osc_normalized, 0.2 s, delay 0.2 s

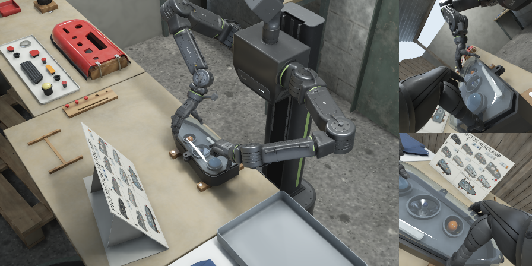R 464 19 96, 5 19 -98, 100 -2 4, 81, tips 11 -21 98, 16 96 100, 2 94 104, -12 90 102, -24 89 84. L 469 214 109, 10 -39 -91, -6 91 -40, 63, tips 13 13 102, 13 -87 104, 5 -37 62, -8 -33 56, -18 -32 50. Base. Camera 1211 1171 1311, -42 -61 -67, -81 59 -3

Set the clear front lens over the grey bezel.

[0.006, 0.003, -0.015, 0.010, 0.030, -0.001, -0.99, 0.000, 0.000, 0.000, 0.000, 0.000, 0.000, 0.000, 0.000, 0.000, 0.000, 0.000, 0.000, 0.000, 0.000, 0.000, 0.005, 0.001, -0.013, 0.000, 0.030, 0.003, -0.19, 0.000, 0.000, 0.000, 0.000, 0.000, 0.000, 0.000, 0.000, 0.000, 0.000, 0.000, 0.000, 0.000, 0.000, 0.000, 0.000, 0.000, 0.000]
